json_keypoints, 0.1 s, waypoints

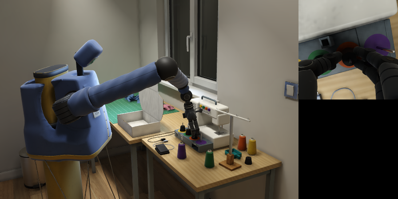R 706 244 90, 19 4 -98, 30 -95 2, 23, tips 0 -24 176, 15 20 178, -15 23 178. Camera 835 -1647 858, -21 94 -27, 98 21 -4
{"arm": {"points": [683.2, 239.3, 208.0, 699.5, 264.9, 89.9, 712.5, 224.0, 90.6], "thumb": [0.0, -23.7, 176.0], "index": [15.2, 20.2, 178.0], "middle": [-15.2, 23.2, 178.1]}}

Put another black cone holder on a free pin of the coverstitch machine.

{"arm": {"points": [683.4, 239.3, 208.0, 698.6, 268.2, 89.9, 713.8, 220.6, 90.7], "thumb": [0.0, -28.1, 176.4], "index": [15.2, 24.2, 178.2], "middle": [-15.2, 27.2, 178.4]}}
